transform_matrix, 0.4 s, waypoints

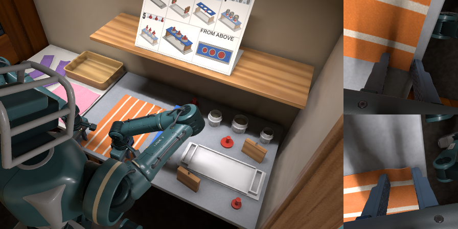R 313 -76 13, 4 0 -100, -100 5 -4, 33. L 323 152 13, 4 0 -100, -100 6 -4, 32. Base. Camera -224 -481 1012, 64 23 -73, 37 -93 3
right matrix: -0.054 -0.998 0.035 0.313 -0.999 0.054 -0.002 -0.076 0.000 -0.035 -0.999 0.013; gripper: 0.033
left matrix: -0.064 -0.997 0.038 0.323 -0.998 0.064 0.000 0.152 -0.003 -0.038 -0.999 0.013; gripper: 0.032
base: 0.000 0.000 0.000

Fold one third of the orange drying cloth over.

right matrix: -0.054 -0.998 0.041 0.313 -0.999 0.054 -0.001 -0.077 -0.001 -0.041 -0.999 0.010; gripper: 0.015
left matrix: -0.064 -0.997 0.040 0.324 -0.998 0.064 -0.001 0.151 -0.002 -0.040 -0.999 0.010; gripper: 0.000
